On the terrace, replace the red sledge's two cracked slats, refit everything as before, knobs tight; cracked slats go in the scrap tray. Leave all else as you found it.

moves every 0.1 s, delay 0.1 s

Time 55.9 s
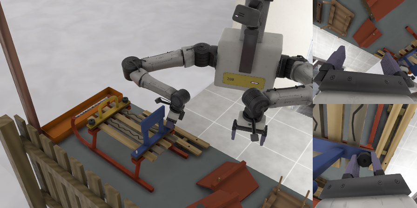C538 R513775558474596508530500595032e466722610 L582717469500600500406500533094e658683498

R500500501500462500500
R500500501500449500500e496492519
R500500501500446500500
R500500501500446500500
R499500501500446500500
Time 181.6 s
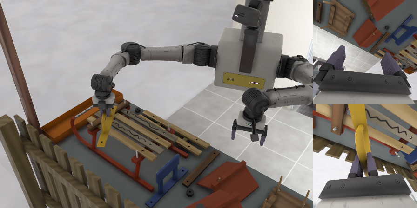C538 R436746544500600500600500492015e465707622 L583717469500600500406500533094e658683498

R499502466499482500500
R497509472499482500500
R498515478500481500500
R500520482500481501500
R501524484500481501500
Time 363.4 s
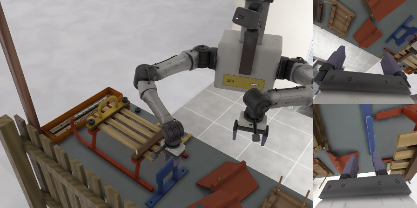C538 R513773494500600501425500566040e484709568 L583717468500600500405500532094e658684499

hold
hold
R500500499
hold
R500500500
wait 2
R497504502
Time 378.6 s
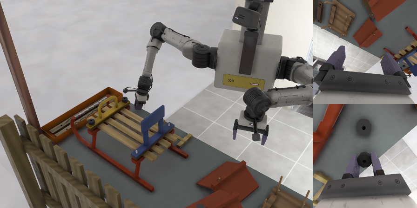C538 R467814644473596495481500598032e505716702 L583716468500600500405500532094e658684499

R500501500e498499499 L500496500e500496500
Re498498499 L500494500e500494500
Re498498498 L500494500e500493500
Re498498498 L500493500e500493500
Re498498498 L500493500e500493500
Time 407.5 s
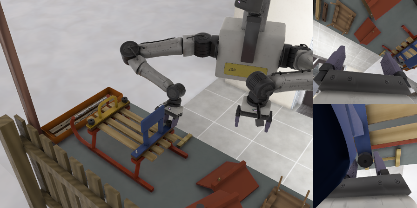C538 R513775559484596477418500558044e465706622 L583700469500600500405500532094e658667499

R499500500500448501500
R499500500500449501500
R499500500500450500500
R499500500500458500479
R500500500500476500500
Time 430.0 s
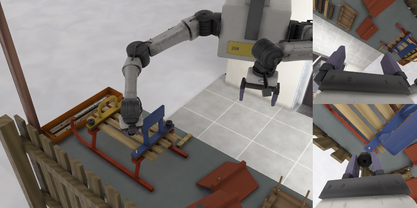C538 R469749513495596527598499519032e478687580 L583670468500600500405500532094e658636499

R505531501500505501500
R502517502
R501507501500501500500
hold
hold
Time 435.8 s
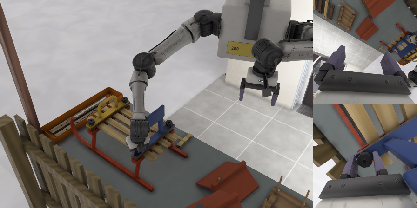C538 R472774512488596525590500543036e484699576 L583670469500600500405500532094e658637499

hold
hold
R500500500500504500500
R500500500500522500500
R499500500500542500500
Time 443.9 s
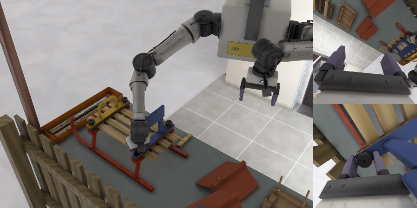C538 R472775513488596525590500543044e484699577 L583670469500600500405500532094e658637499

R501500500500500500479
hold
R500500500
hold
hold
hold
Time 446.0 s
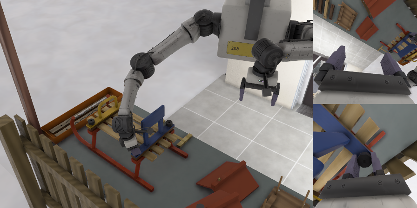C538 R472775513527596504514500401032e480703585 L583670468500600500405500532094e658637499

R499500501499532499500
hold
hold
hold
hold
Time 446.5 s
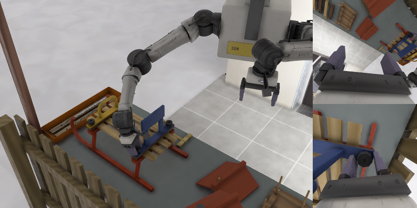C538 R472775513527596490466500406044e477703593 L583670469500600500405500532094e658637499

R500500500500496500500
R500500499500478501500
R500500499500459501500
R501500498500448500500
R501500499500446500500
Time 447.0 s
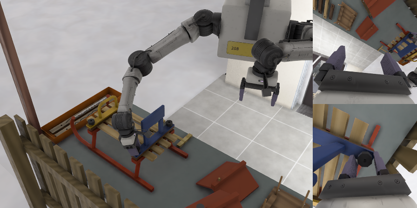C538 R472775513528596498496499400044e479703588 L583670469500600500405500532094e658637499

R501500499500446500500
R500500500500446501500
R500500500500446501500
R500500500500446500500
R501500500500446500500
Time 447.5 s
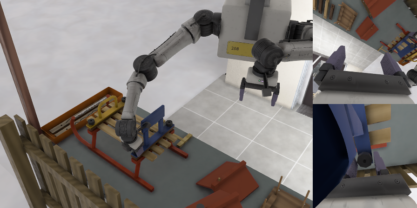C538 R472775513516596522581500441044e485702576 L583670468500600500405500532094e658637499

R501500499500446500500
R500500500500446500500
R500500500500450500479
R501500501500468500500
R501500500
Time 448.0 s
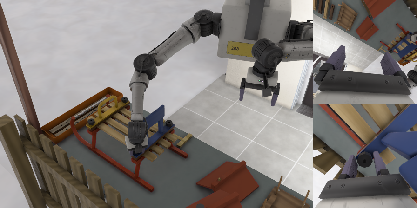C538 R472775513491596526594500533044e484699576 L583670468500600500405500532094e658637499

hold
R499500500500500500500
R500500500
hold
hold
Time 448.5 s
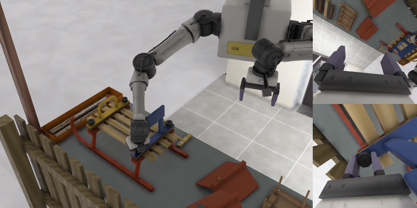C538 R473775512488596525590500543032e484699576 L583670468500600500405500532094e658637499

R500500500500504500500
R500500500500522500500
R499500500500542500500
R499500500500552500500
R499500500500554500500
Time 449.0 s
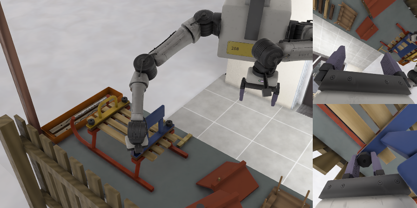C538 R472775512496596527599500514032e485700575 L583670468500600500405500532094e658637499

R499500501500554500500
R499500501500553500500
R499500501500553500500
R499500501500554500500
R499500501500554500500
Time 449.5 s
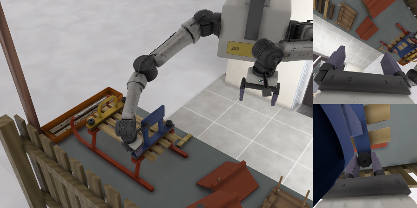C538 R472775513520596518567500425032e485702578 L583670468500600500405500532094e658637499

R500500501500554500500
R500500501500553499500
R500500501500550499500
R500500501500532499500
R500500501500512500500
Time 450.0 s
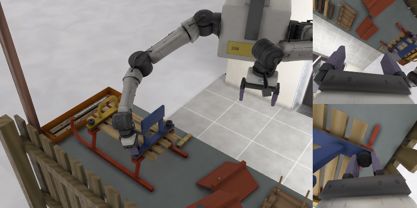C538 R472775513527596493477500403032e478704591 L583670469500600500405500532094e658637499

hold
hold
R500500500500500500512
hold
hold
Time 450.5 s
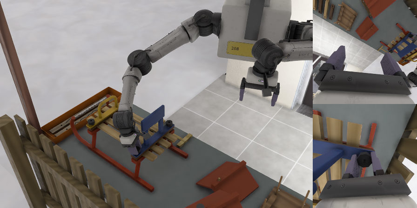C538 R472775513526596490466500406032e477704593 L583670468500600500405500532094e658637499

hold
R500500500500496500500
R500500500500478500500
R500500499500458500500
R501500498500448500500
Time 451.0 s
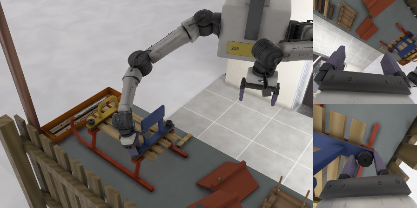C538 R472775513527596496486500401044e478704591 L583670469500600500405500532094e658637499

R501500499500446500500
R500500500500445500500
R500500500500445500500
R500499499500446501500
R501500500500447501500
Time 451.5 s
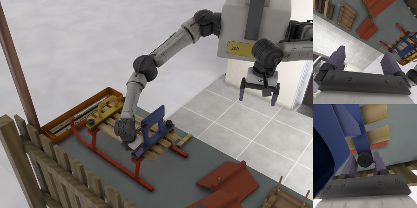C538 R472775513519596520575500434044e485703578 L583670468500600500405500532094e658637499

R501500499499446500500
R500500500500446500500
R500500500500446500500
R501500500500450500479
R501500500500468500500
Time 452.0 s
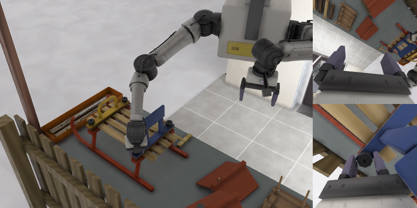C538 R472775512493596526597500525044e485700575 L583670468500600500405500532094e658637499

R500500500500488500500
R499500500
hold
hold
R500500500500504500500
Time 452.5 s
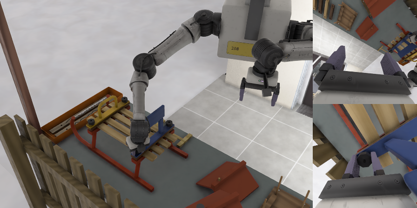C538 R473775512488596524590500543032e484699577 L583670468500600500405500532094e658637499

R500500500500522500500
R499500500500542500500
R499500500500552499500
R499500501500554499500
R499500501500553499500
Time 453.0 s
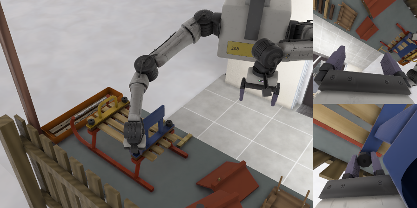C538 R472775512504596527599500484032e486701575 L583670468500600500405500532094e658637499

R499500501500553499500
R499500501500554499500
R499500501500554499500
R500500501500554499500e486500522
R500500501499554499500
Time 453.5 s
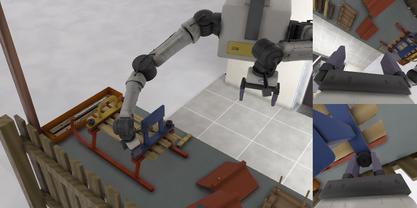C538 R472775513525596512542500409032e484703580 L583670469500600500405500532094e658637499

R500500501499554499500
R500500501499550499512
R500500501499532499500
hold
R500500500499502500500
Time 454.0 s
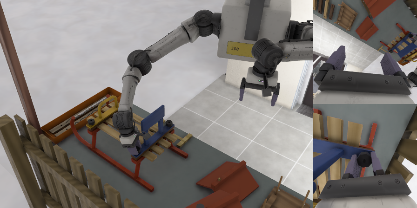C538 R472775513526596491467500406032e477703592 L583670468500600500405500532094e658637499

hold
hold
R500500500500496500500
R500500500500478500500
R500500499500458500500
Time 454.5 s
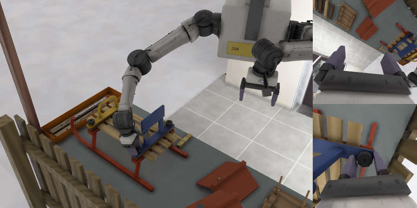C538 R472775513526596492471500404044e477703592 L583670469500600500405500532094e658637499

R501500498500448500500
R501500499500446500500
R500500500500445501500
R500500500500445501500
R501500499500446500500
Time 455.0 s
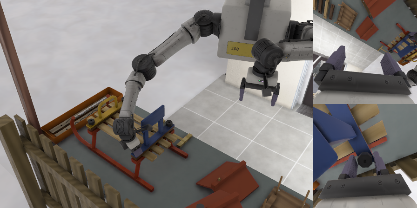C538 R472775513522596516561499420044e483703580 L583670469500600500405500532094e658637499

R501500499500446500500
R501500500500446500500
R500500500500446500500
R500500500500447500500
R500500500500450500500
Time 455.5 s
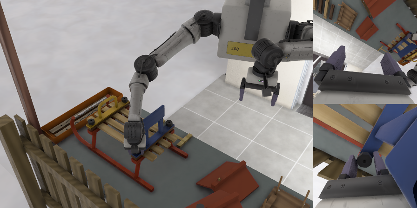C538 R472775512499596527600500506044e486701575 L583670469500600500405500532094e658637499

R501500501500468500500
R501500500500488500500
hold
hold
R500500500500501500479
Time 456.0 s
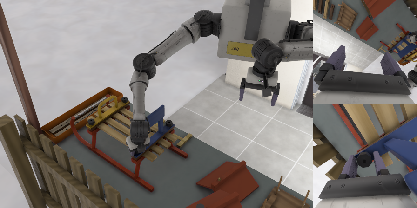C538 R473775512488596525590500543044e484699576 L583670469500600500405500532094e658637499

hold
hold
hold
hold
hold
R500500500500503500500
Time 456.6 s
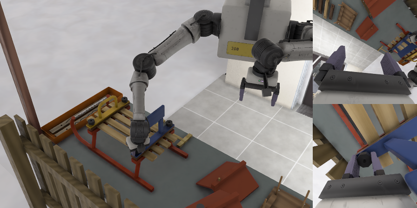C538 R473775512488596525590500543032e484699576 L583670468500600500405500532094e658637499

R499500500500521500500
R499500500500542500500
R499500500500552500500
R499500500500554500500
R499500501500554500500
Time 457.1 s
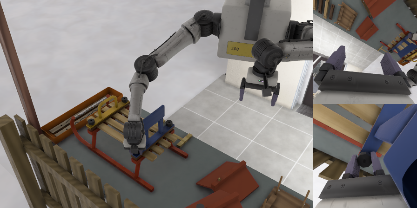C538 R472775512504596527599500485032e486701575 L583670468500600500405500532094e658637499

R499500501500554500500
R499500501500553500500
R499500501500553500500
R500500501500554500500
R500500501500554500500
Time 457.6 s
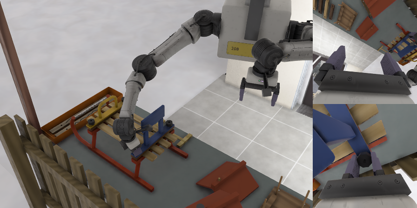C538 R472775513525596511542500409032e484703580 L583670469500600500405500532094e658637499

R500500501500553500500
R500500501500550499512
R500500501500532499500
hold
R500500500500502500500
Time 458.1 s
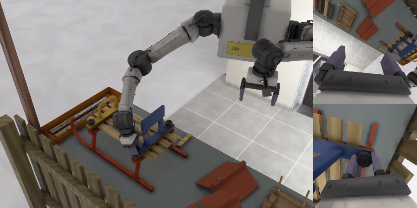C538 R472775513526596491467500406038e478704592 L583670469500600500405500532094e658637499

hold
hold
R500500500500496500500
R500500500500478500500
R500500499500458500500
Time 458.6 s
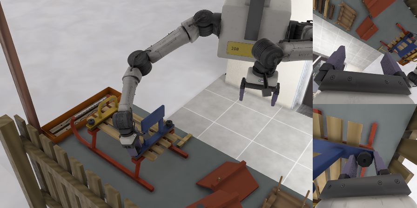C538 R472775513527596492471500404044e478704592 L583670469500600500405500532094e658637499

R501500498499447500500
R501499499499446500500
R500500500500446501500
R500500500500446501500
R501500499500446500500
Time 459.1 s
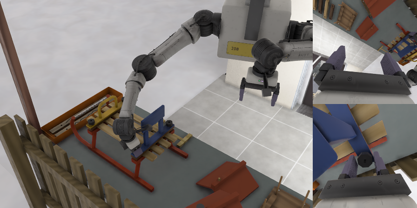C538 R472775513522596516560500420044e483703580 L583670469500600500405500532094e658637499

R501500500500446500500
R500500499500446501500
R500500500500446501500
R501500500500447500500
R501500501500450500479
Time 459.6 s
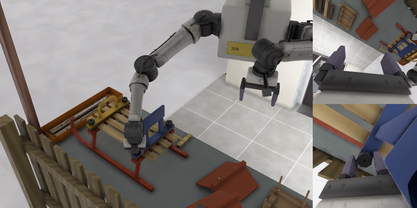C538 R472775512498596527600500506044e486701575 L583670468500600500405500532094e658637499

R500500500500468500500
R500500500500488500500
hold
hold
hold
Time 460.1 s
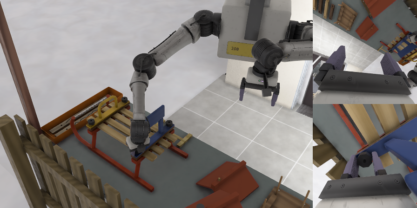C538 R472775512488596524590500543033e484700577 L583670468500600500405500532094e658637499

hold
hold
R500500500500504500500
R500500500500522500500
R499500500500541499500
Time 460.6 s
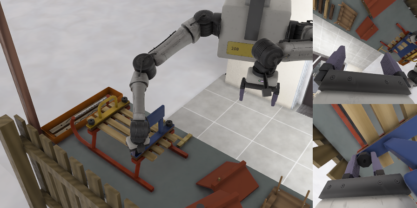C538 R472775512489596525592500538032e484700577 L583670469500600500405500532094e658637499

R499500500500551499500
R499500500500554499500
R499500501500554499500
R499500501500554499500
R499500501500554499500
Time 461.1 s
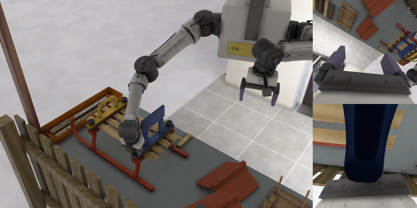C538 R472775512514596523585500448032e486702575 L583670468500600500405500532094e658637499

R499500501499553499500e488499517
R499500501499554499500
R499500501500554500500
R500500501499553500500
R500500501499550500500
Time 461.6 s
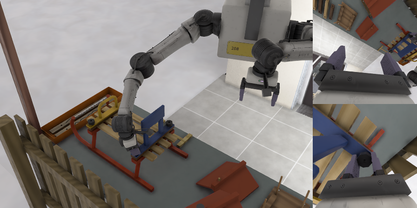C538 R472775513527596501504500400032e481703585 L583670469500600500405500532094e658637499

R500500501499532500500
R500500501500512500500
hold
hold
R500500500500500500512
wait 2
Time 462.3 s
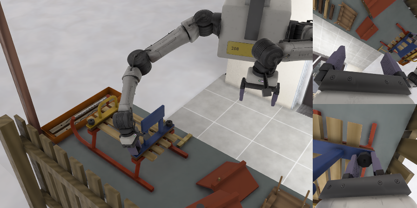C538 R472775513526596491467500406032e477703592 L583670468500600500405500532094e658637499

hold
hold
hold
R500500500500497500500
R500500500500478500500
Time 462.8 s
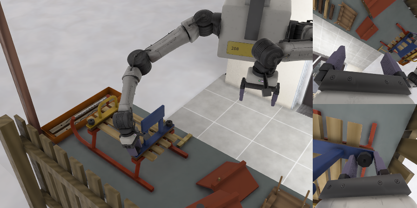C538 R472775513526596491467500406044e477703592 L583670469500600500405500532094e658637499

R500500499500458500500
R501500498500448500500
R500500499500446500500
R500500500500446500500
R500500500500446500500
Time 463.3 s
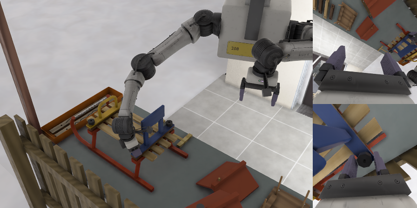C538 R472775513525596512544500410044e482703582 L583670469500600500405500532094e658637499

R501500499499446500500
R501500499499450500479
R500500500500467501500
hold
hold
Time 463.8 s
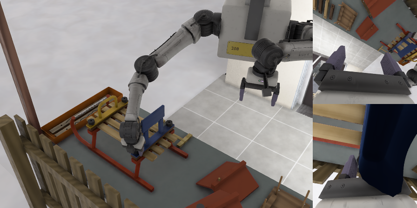C538 R472775512509596526594500467041e486702575 L583670468500600500405500532094e658637499

hold
hold
R500500500500503500500
R500500500500518500500
R499500500500534499500
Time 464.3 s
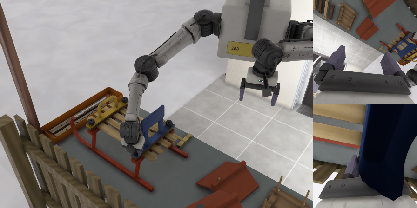C538 R472775512510596525593500463032e486701575 L583670469500600500405500532094e658637499

R499500501500542499500
R499500501500541499500
R499500500500527499500
R500500500500512500500
hold
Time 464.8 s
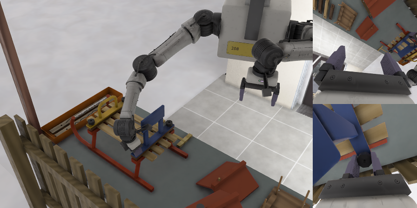C538 R472775513522596516558500419032e484703578 L583670469500600500405500532094e658637499

hold
R500500500500502500512
hold
hold
hold
R500500500
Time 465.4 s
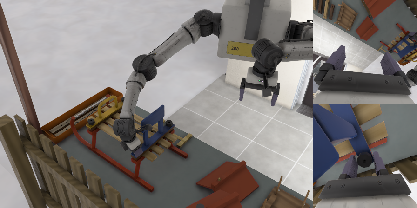C538 R472775513523596515557500418044e484703579 L583670469500600500405500532094e658637499

hold
R500499500
R498493499
R497485498
R495472499500497500500
R492461501500493500500
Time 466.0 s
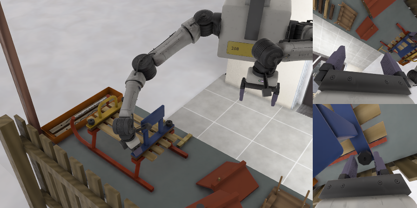C538 R471772512523596515556500417044e483701579 L583670469500600500405500532094e658637499

R486457506500483500500
R481461511500472500500
R478471515500465500500
R477479516500461500500
R480484516500460500500
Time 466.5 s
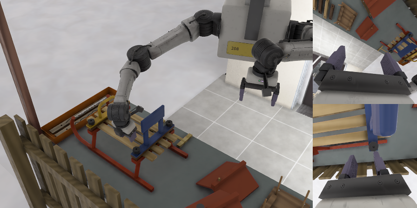C538 R464753516515596522583500444044e477691583 L583670468500600500405500532094e658637499

R482485515500460500500
R487484515500460500500
R492480514500460500500
R500475514501460500500
R508470513501460500500
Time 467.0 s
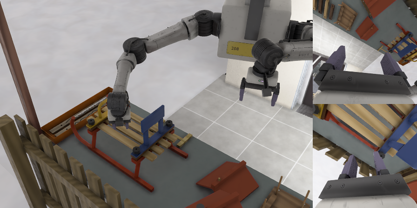C538 R456744525496596526599500513044e472685592 L583670468500600500405500532094e658637499

R517465514500460500500
R525462517500460500500
R531463520500461500500
R536467522500463500500
R539472525500463500500
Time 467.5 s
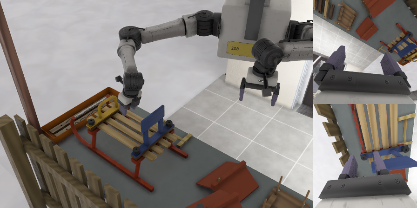C538 R466726533479596517565501576044e467676606 L583670469500600500405500532094e658637499

R540479529501462500500
R539488532501461499500
R538496533501461499500
R535506532500460499500
R532514529500460500500
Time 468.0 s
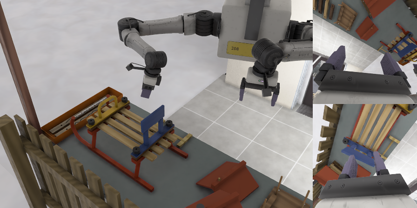C538 R486716548472596499500501600044e464672622 L583670469500600500405500532094e658637499

R529523525501460500500
R527529521501460499500
R524536517500460499500
R521541513500460500500
R519546509500460500500
